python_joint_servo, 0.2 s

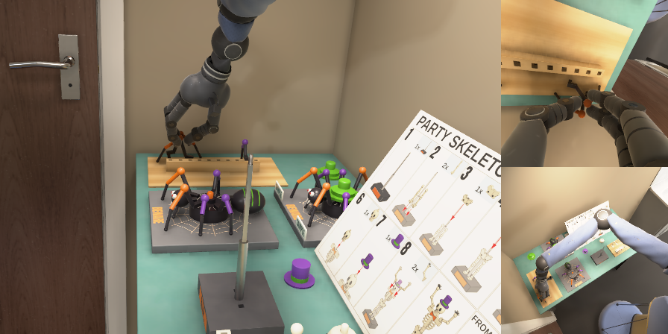R joints 83 29 -105 82 -49 12 -2, 855 -17 876, 0 46 -89, -84 48 25, 7, tips 0 -16 176, 15 14 178, -15 14 178. Torso joints 811. Base. Camera 20 -826 1276, 75 55 -37, 61 -79 8
arm.servo_j([1.442, 0.504, -1.824, 1.437, -0.860, 0.208, -0.033])
arm.gripper.move(0.007)
arm.move_thumb(0.000, -0.016, 0.176)
arm.move_index(0.015, 0.014, 0.178)
arm.move_middle(-0.015, 0.014, 0.178)
torso.move(0.811)
base.move(0.000, 0.000, 0.000)

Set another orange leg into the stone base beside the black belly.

arm.gripper.move(0.000)
arm.move_thumb(0.000, -0.012, 0.176)
arm.move_index(0.015, 0.009, 0.178)
arm.move_middle(-0.015, 0.009, 0.178)
